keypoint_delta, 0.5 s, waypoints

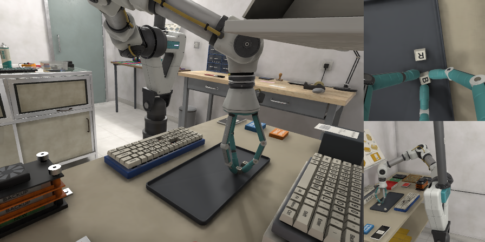R 164 283 486, 10 99 -9, 15 -10 -98, 17, tips 0 -15 200, 12 7 200, -13 8 200. Base. Camera 300, 2 33 95, 100 -7 0

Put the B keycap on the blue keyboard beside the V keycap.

R496472502500500496498501504t500501500i498499500m501500500 B500500500
